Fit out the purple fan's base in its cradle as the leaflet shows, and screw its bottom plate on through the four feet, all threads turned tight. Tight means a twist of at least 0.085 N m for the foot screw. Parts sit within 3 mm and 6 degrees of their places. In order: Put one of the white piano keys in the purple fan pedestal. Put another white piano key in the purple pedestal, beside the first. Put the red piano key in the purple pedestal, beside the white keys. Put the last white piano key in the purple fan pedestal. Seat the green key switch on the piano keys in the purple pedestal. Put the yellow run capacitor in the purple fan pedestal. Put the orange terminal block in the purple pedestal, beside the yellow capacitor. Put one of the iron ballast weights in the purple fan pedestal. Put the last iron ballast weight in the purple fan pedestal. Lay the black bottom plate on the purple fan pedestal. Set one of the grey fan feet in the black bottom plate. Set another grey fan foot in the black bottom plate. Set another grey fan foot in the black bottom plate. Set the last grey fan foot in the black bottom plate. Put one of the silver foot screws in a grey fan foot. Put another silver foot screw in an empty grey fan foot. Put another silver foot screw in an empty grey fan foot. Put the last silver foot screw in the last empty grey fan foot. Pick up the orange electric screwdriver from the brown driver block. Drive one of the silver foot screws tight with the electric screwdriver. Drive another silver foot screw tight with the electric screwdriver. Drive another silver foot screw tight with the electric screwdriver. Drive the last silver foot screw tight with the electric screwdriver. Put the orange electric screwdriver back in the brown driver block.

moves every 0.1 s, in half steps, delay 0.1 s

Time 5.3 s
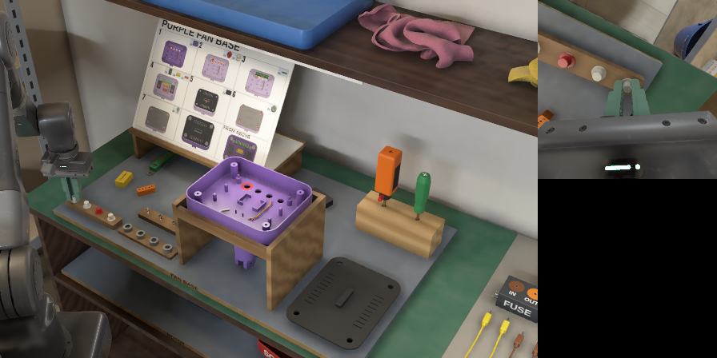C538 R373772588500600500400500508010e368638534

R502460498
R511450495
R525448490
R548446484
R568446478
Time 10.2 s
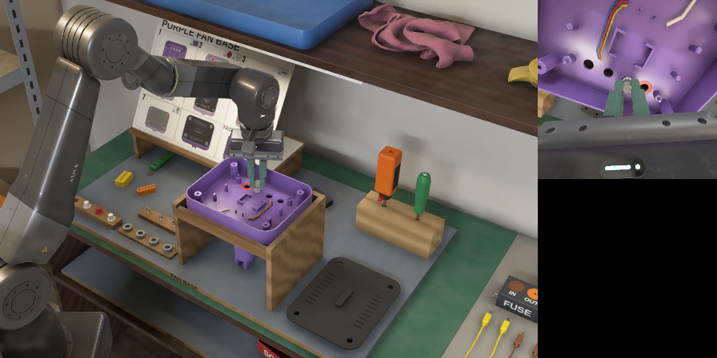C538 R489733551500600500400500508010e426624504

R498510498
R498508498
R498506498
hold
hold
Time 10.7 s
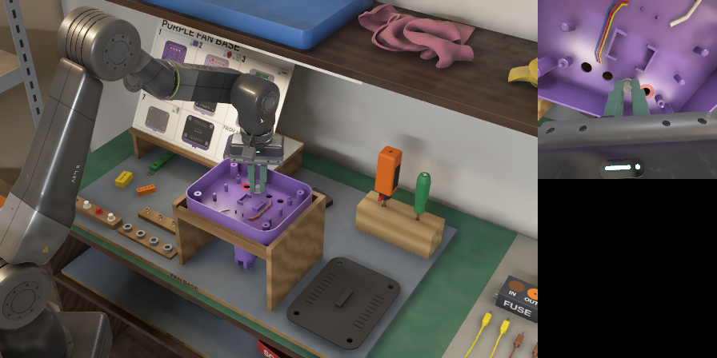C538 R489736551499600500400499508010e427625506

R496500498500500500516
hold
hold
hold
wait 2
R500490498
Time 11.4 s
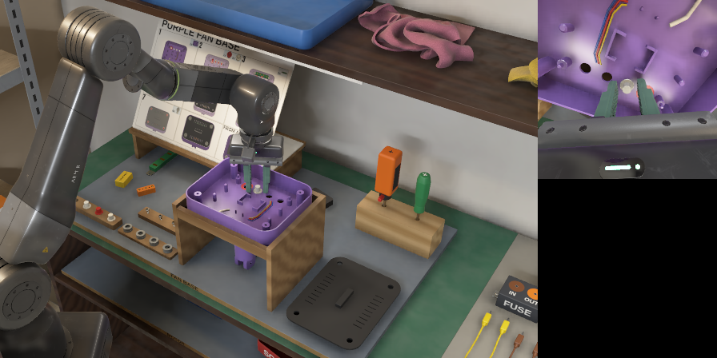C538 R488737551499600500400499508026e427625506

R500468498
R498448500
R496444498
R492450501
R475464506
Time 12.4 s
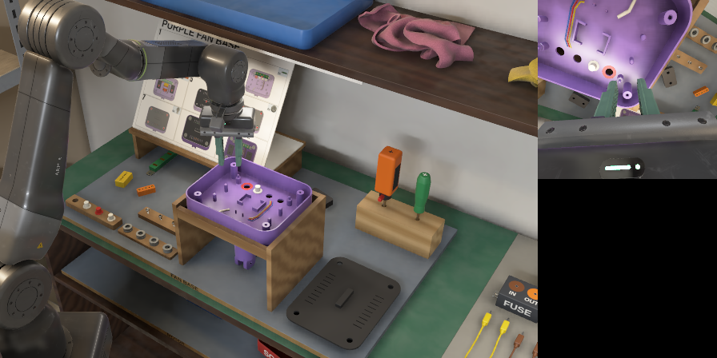C538 R471722557500600500400500509026e415617501

R399518529
R399522529
R399530527
R401534525
R403538525
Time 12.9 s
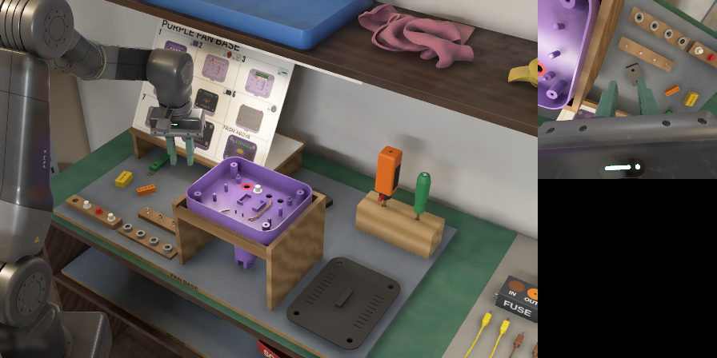C538 R444729565501600500400501509026e403615503

R405542525
R407544524
R407546524
R407546524
R408548522
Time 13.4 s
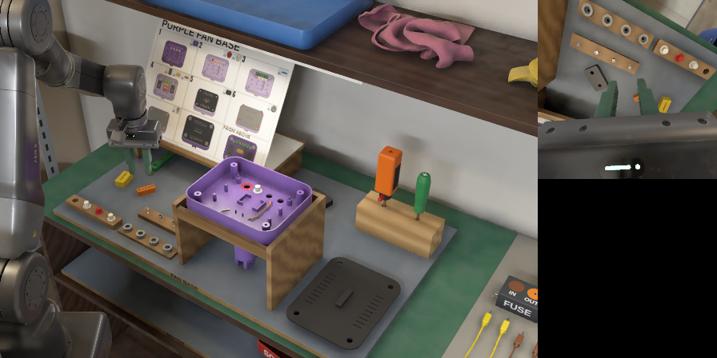C538 R418741573501600500400501509026e393617510

R407546524
R407546524
R410546522
R414546522
R424550519
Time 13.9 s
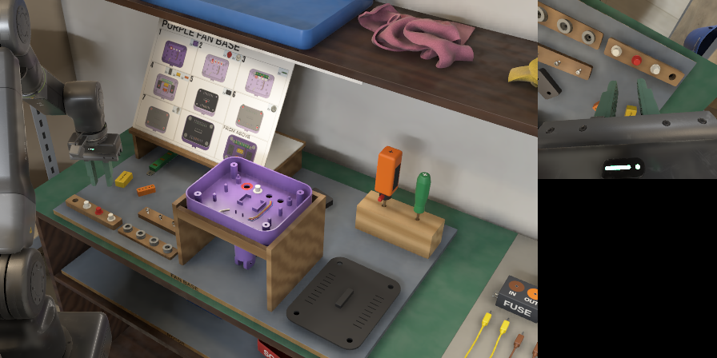C538 R393754579501600500400501509026e381624520

R440550515
R465544507
R486532503
R498516500
R500504498
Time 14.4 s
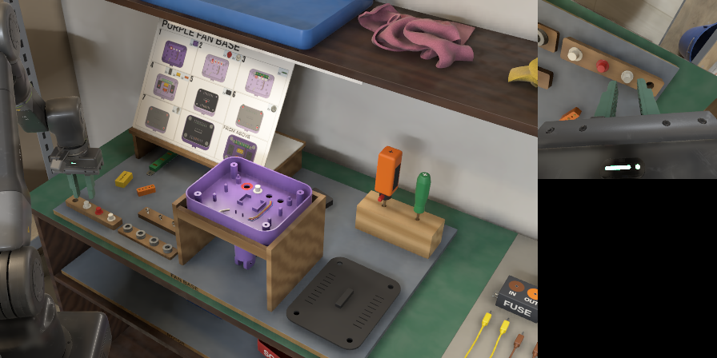C538 R382766582501600500400501509026e373631529

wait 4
R502498498
hold
R502500498
hold
hold
R500512498
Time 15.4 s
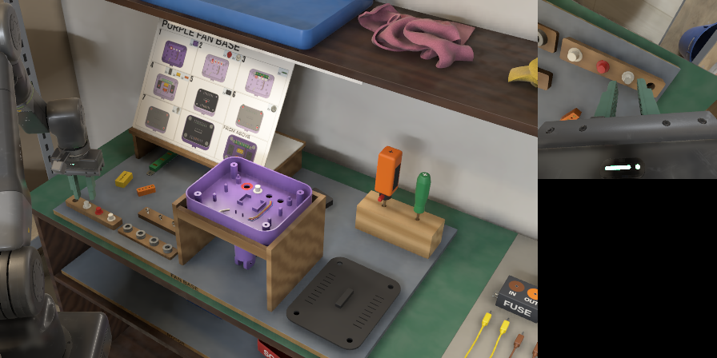C538 R382766582500600500400500509026e373632529

R500526498
R500528498498500502500
R500522498
hold
R500502498
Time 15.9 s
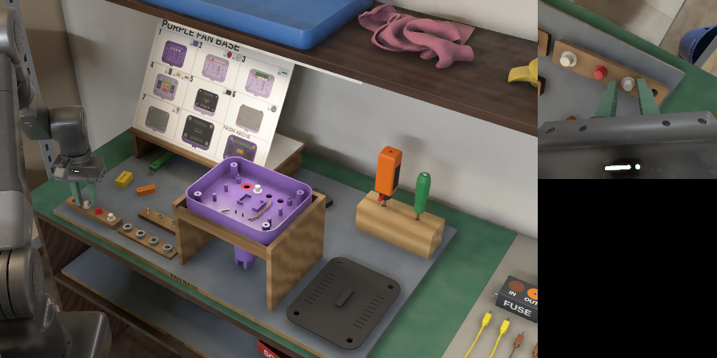C538 R382772582500600499400500509026e373635533

hold
hold
R500498500500500500474
hold
hold
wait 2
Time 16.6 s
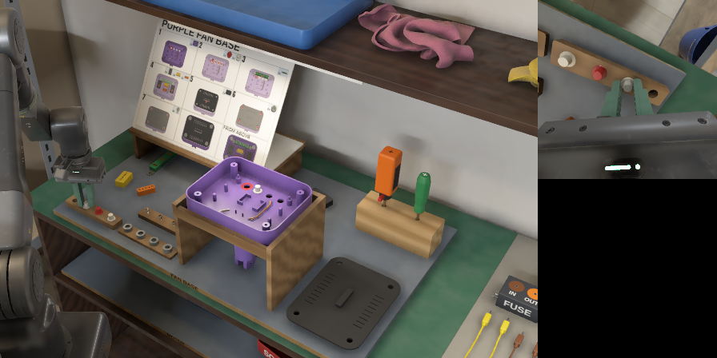C538 R382772582500600499400500509011e373636533

hold
R500488498
R500468498
R506452497
R517444493
R537442487
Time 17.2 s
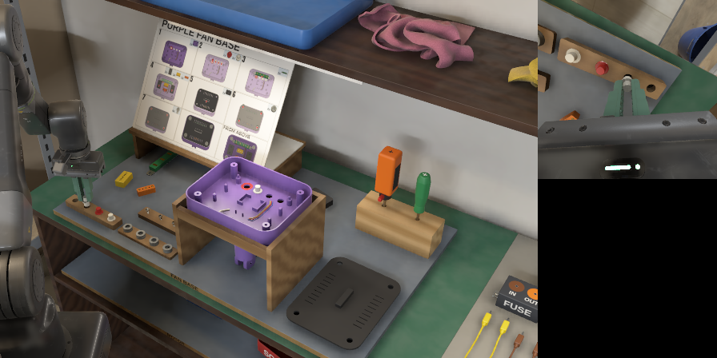C538 R383766582500600500400500509010e374632529

R560440481
R576442477
R585446474502500498500
R587448472
R587448474
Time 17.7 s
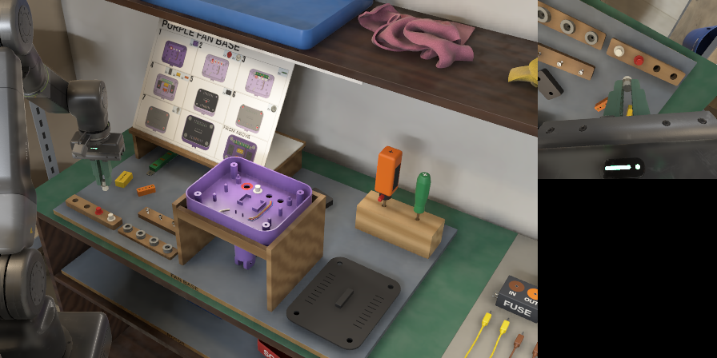C538 R399751578500600500400500509010e383622518

R587448474
R587448474
R587448474500500500500
R587448474
R587450472
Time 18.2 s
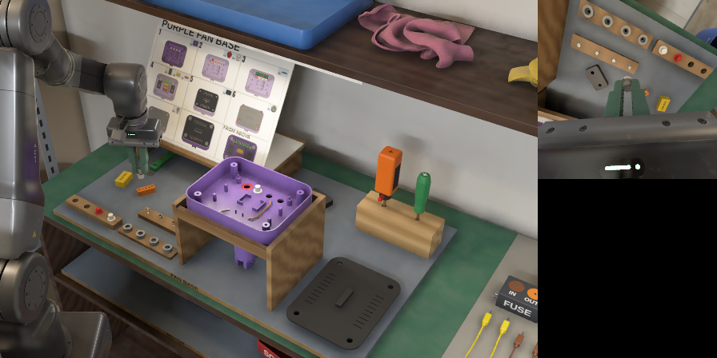C538 R423737571499600501400499509010e394616508

R587452472
R587454472
R589456470
R591462468
R593468468
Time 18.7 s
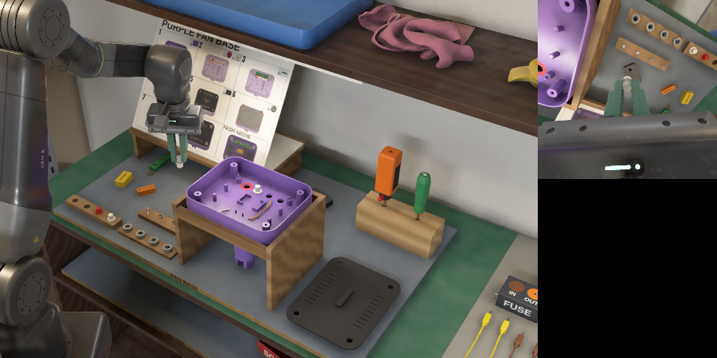C538 R448724563499600501400499509010e403614500

R593474468
R593480466
R596484465
R596490463
R590498464498500498500
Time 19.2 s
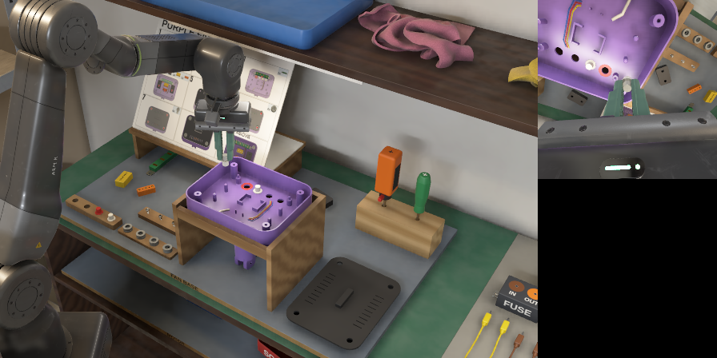C538 R474718554499600501400499509010e414616498

R581504467
R562512476
R540520484
R519530490
R506542497
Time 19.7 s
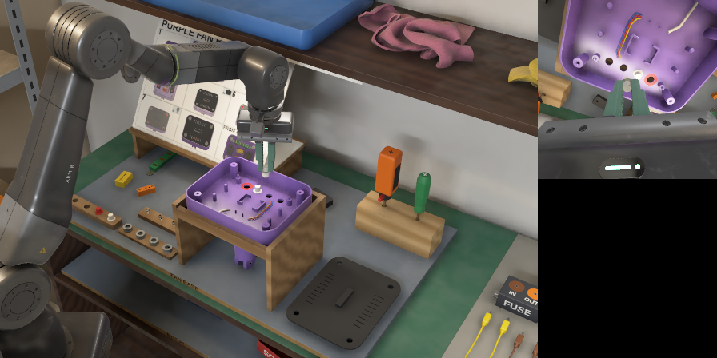C538 R494720547500600500400500509010e425621499

R500546500
R496540498
R496526498
hold
hold
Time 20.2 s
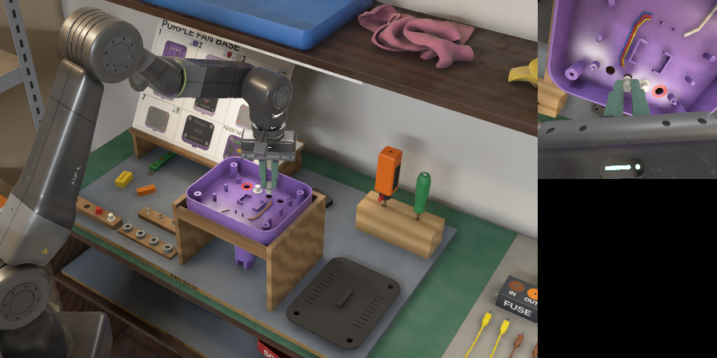C538 R495731547500600500400500509010e429624502

hold
hold
hold
R496498498
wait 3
R498500500
R498502500
R498506500500500502500
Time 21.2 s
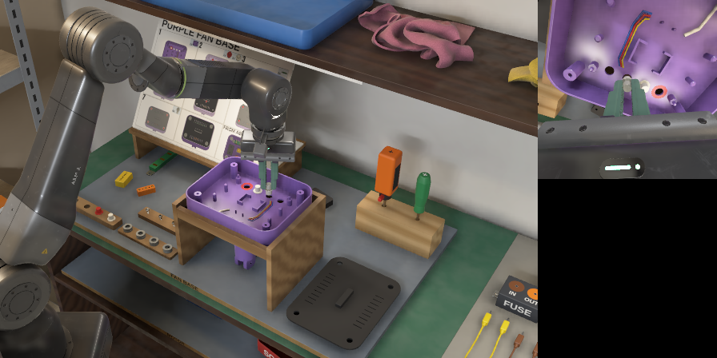C538 R495731547500600500400500509010e429624502

R496508500
R498510498
R498510498
R498510498
R496510498
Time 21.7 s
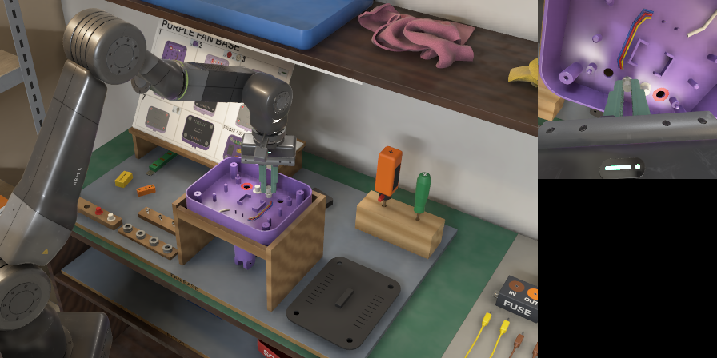C538 R495734547499600500400499509010e430625503

R498508498
R498508498
R498506498
hold
hold
R498500498500500500510
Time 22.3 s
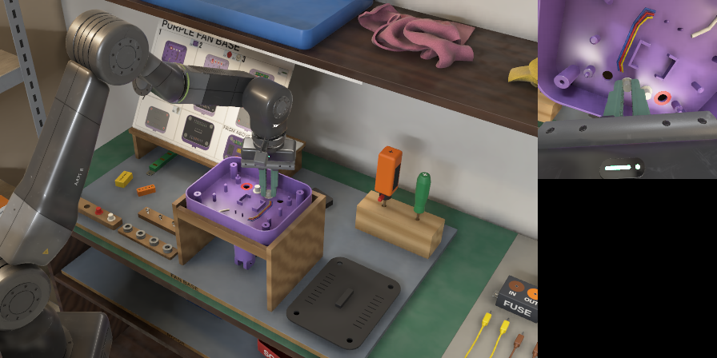C538 R495736547499600500400499509010e431626504

R498500498500500500508
hold
hold
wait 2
R498488500
R498468500
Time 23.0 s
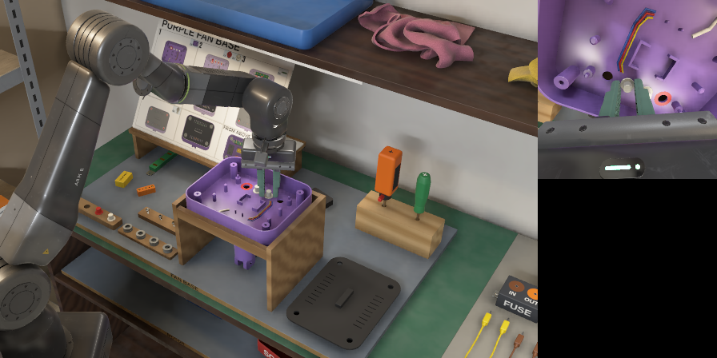C538 R495737547499600500400499509018e431626504

R496454498
R496448498
R498458498
R500478498
hold
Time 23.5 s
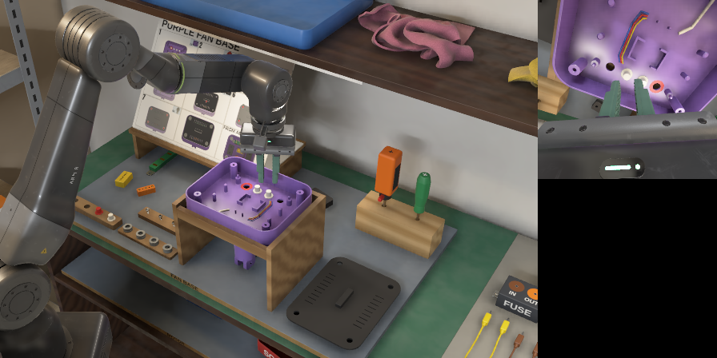C538 R494726547499600500400499509018e428623501

hold
hold
R482486502500498500508
R463474509500494498500
R438476516500488498500
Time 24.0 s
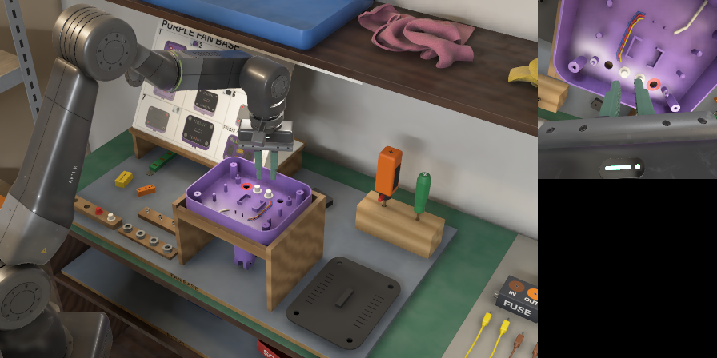C538 R492724548499600500400499507018e427622501

R420484523500484500500
R405494527500482500500
R399502529500480500500
R397508529500478500500
R397514527500478500500
